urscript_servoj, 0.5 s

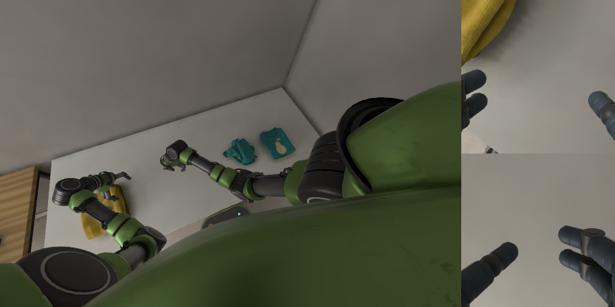R joints -37 16 76 26 -61 136, 487 142 123, 0 0 -100, -26 -96 0, 35, tips 0 -27 145, 12 26 147, -12 26 147. L joints 36 6 99 40 -96 106, 469 415 183, 0 0 -100, 70 -71 0, 90, tips 0 54 146, 12 -53 146, -12 -53 147. Torso joints 760. Base. Camera 91 -25 963, 39 -17 -90, -39 -92 0
servoj([-0.6537, 0.2853, 1.3226, 0.4597, -1.0664, 2.3770]) # right
rq_move(183) # right
set_thumb([0.000, -0.027, 0.145]) # right
set_index([0.012, 0.026, 0.147]) # right
set_middle([-0.012, 0.026, 0.147]) # right
servoj([0.6311, 0.1041, 1.7352, 0.6964, -1.6805, 1.8569]) # left
rq_move(73) # left
set_thumb([0.000, 0.054, 0.146]) # left
set_index([0.012, -0.053, 0.146]) # left
set_middle([-0.012, -0.053, 0.147]) # left
set_torso([0.760])
set_base([0.000, 0.000, 0.0000])

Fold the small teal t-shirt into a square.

servoj([-0.6577, 0.2877, 1.3188, 0.4557, -1.0643, 2.3808]) # right
set_index([0.012, 0.026, 0.146]) # right
set_middle([-0.012, 0.026, 0.146]) # right
servoj([0.6355, 0.1051, 1.7322, 0.6989, -1.6821, 1.8530]) # left
rq_move(72) # left
set_base([0.009, -0.040, -0.0015])
